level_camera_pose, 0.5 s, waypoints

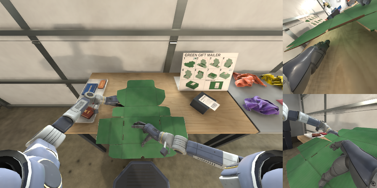R -20 606 201, -74 67 -4, -43 -42 80, 96, tips 14 -16 120, 24 106 124, 6 106 125, -10 41 66, -22 39 60. L -169 663 439, 36 93 9, -90 37 -23, 30, tips 55 -104 74, 27 -144 97, 5 -154 102, -18 -145 97, -40 -123 85. Base. Head 0 49. Camera 1402, 0 75 66, 100 0 0
R495651300426567496457458580096t500500500i500500500m500500500r500500500l500500500 L458666360536593509410537477030t500500500i500500500m500500500r500500500l500500500 B500500500 E500500

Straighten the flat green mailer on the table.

R495652301430571490458471586096t499499500m499500500 L458666360536593509410537476029t499500500i500501501l500499500
